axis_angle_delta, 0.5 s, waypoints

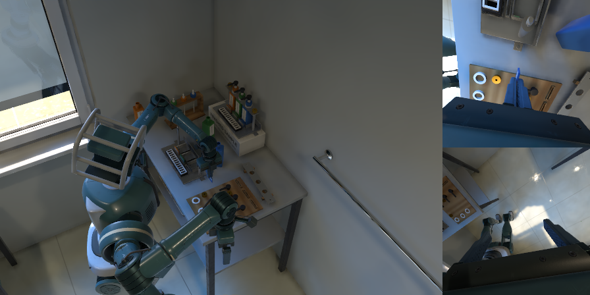R 362 -317 472, 0 0 -100, 0 -100 0, 110. L 404 288 97, 1 0 -100, 94 33 1, 3. Base. Camera 230 -1006 1640, 12 68 -72, 99 -16 1

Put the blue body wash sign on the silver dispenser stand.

right position: 0.0 0.0 0.0; rotation: -0.68 -0.73 0.07 0.1
left position: -9.1 7.9 -1.3; rotation: -0.12 0.98 0.13 0.5; gripper: 0.0
base: 0.0 0.0 0.0
